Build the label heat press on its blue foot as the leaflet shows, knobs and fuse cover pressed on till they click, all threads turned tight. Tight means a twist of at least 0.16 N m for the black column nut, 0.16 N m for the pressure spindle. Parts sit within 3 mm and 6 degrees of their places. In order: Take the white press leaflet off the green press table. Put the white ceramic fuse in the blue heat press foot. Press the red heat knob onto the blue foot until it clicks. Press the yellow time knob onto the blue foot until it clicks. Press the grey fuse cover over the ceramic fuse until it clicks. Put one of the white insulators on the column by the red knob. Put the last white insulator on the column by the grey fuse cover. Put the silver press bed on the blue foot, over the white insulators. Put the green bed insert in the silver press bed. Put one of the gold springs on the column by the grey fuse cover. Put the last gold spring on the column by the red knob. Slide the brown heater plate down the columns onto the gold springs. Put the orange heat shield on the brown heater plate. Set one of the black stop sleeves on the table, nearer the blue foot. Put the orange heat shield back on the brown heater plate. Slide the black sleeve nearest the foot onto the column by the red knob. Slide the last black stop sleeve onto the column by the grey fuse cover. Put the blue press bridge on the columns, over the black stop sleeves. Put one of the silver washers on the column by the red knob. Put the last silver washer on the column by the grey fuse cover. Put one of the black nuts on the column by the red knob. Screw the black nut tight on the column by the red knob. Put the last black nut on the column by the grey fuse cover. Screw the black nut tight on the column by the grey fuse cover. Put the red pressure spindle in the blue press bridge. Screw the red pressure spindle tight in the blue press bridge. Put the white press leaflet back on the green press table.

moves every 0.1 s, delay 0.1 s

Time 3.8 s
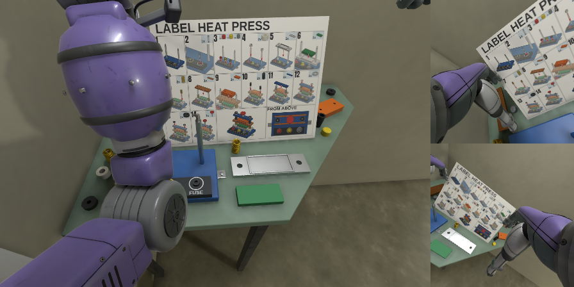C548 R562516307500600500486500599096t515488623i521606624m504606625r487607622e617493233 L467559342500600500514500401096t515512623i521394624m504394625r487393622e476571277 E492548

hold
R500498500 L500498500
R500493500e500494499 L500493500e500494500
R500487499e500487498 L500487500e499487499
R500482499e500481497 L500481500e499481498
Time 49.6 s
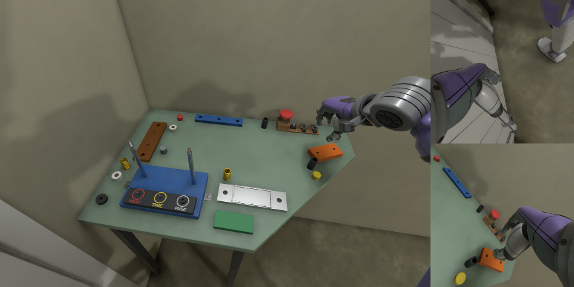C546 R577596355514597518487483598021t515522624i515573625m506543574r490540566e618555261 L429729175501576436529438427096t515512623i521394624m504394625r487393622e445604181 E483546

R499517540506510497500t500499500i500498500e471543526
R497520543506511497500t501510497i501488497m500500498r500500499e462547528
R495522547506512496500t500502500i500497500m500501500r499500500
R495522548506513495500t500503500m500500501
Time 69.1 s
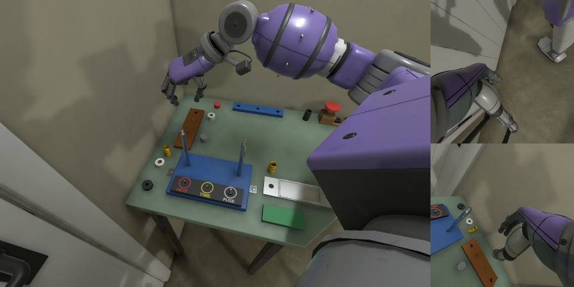C550 R482583358488597522402492482042t515518625i523574626m506575625r490540566e576551323 L458727151528576442557438446096t515512623i521394624m504394625r487393622e470602163 E458550

R518524546500510498500e494504502
R518526544500510498500
R518527544500511498500
R518530544500511498500
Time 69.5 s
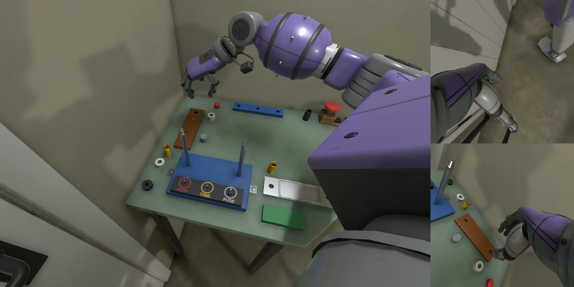C550 R492595380496597522400496499041t515519625i524575626m506575625r490540567e572554324 L458727151528576442557438446096t515512623i521394624m504394625r487393622e471602163 E458550

R517531543500511498500
R515531540499511498500
R513530536499510498500
R511527530500509498500
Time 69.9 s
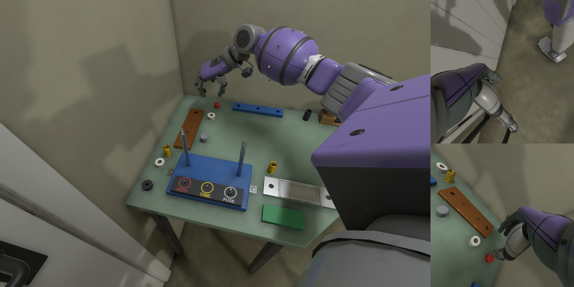C550 R499608397502598520401499515041t515519625i524575626m506575625r490540567e562559326 L458727151528576442557438446096t515512623i521394624m504394625r487393622e471602163 E458550

R508521522501507499500
R504511512501504499500
R501504505
hold
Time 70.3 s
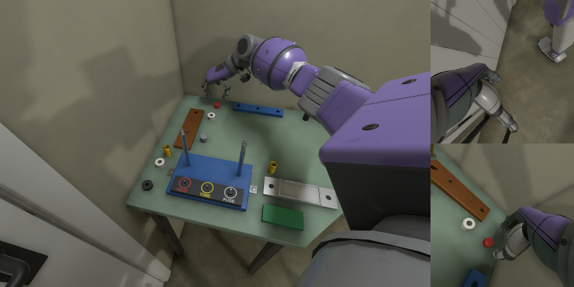C550 R502615405505598520403500523041t515519625i524575626m506575625r490540567e556560327 L458727151528576442557438446096t515512623i521394624m504394625r487393622e471602163 E458550

hold
R499505493
R499511488500500501500
R500513491
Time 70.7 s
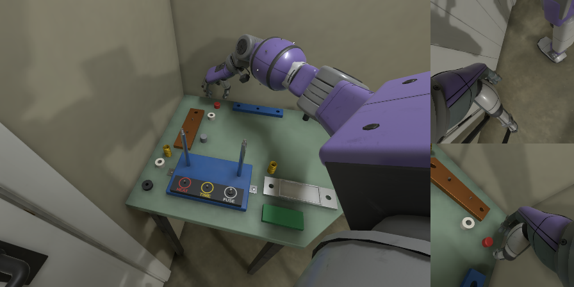C550 R502616404505598520403500523041t515519625i524575626m506575625r490540567e557561327 L458727151528576442557438446096t515512623i521394624m504394625r487393622e471602163 E458550

R500512497
R499512499
R500512500
R500507500
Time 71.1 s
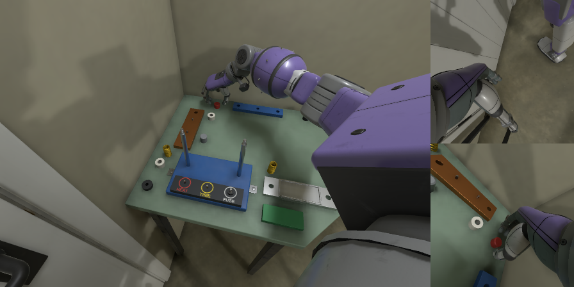C550 R502622402504598520403500523041t515519625i524575626m506575625r490540567e557564325 L458727151528576442557438446096t515512623i521394624m504394625r487393622e471602163 E458550

hold
hold
Rt500503500i499496500m500497500
Rt500509500i499491500m500492500
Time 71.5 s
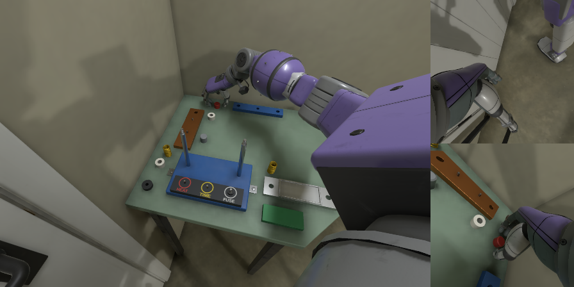C550 R502623402504598520403500523041t515519625i524575626m506575625r490540567e557564325 L458727151528576442557438446096t515512623i521394624m504394625r487393622e471602163 E458550

Rt500512500i500488500m500488500
Rt500511498i500494499m500495499r500500499
Rt500501500i500498500m500499500
Rt500501499i500497499m500499499
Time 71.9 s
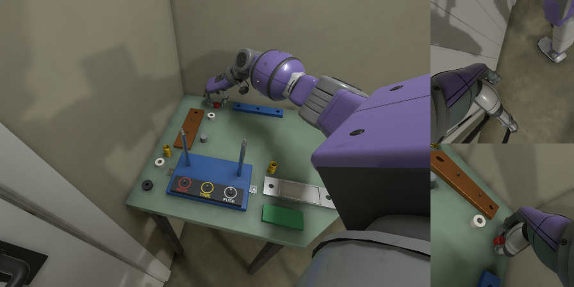C550 R502623402504598520403500523020t515530624i524565625m506565625r490540566e557564325 L458727151528576442557438446096t515512623i521394624m504394625r487393622e471602163 E458550

Rt501516495i499489497m500490497r500500498
Rt503532487i497482494m500483493r500500497
Rt505539481i496479492m499481492r500500497
Rt505536482i497481492m499483492r500500497
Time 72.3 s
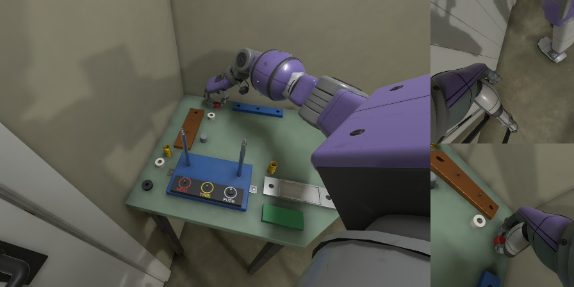C550 R502623402504598520403500523015t515532623i523562625m506562624r490540563e557564325 L458727151528576442557438446096t515512623i521394624m504394625r487393622e471602163 E458550

Rt504530487i498483494m499486494r500500497
Rt502521492i499488496m500490496r500500497
Rt500515495i498491497m500493497r500500497
R501498499t500509498i498494499m501496499r500501497
